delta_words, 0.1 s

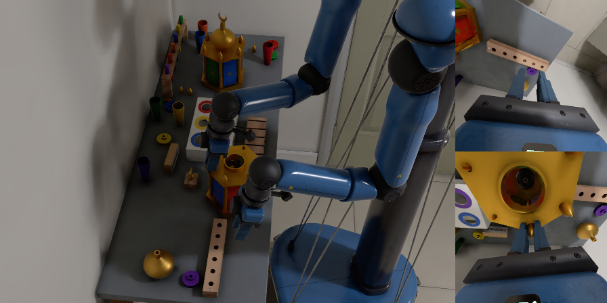R -50 1239 1102, -18 98 -3, 16 0 -99, 16. L 29 1217 856, -24 97 -4, 10 -2 -99, 27. Base. Camera 1404, 0 73 68, 100 0 0

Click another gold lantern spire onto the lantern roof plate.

R down 1 tipaway 0 open 11 L left 2 tipaway 0 B500500500
